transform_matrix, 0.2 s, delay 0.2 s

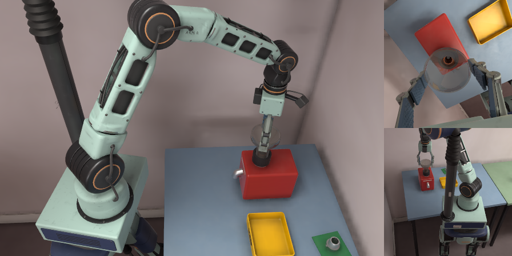R 439 297 263, 0 0 -100, -4 -100 0, 89. Base. Camera 358 -506 1049, -13 70 -70, 98 18 0
matrix: 0.999 -0.043 -0.003 0.439 -0.043 -0.999 0.000 0.297 -0.003 0.001 -1.000 0.263; gripper: 0.089
base: 0.000 0.000 0.000

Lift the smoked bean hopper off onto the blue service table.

matrix: 0.999 -0.044 -0.002 0.426 -0.044 -0.999 0.000 0.276 -0.002 0.000 -1.000 0.301; gripper: 0.079
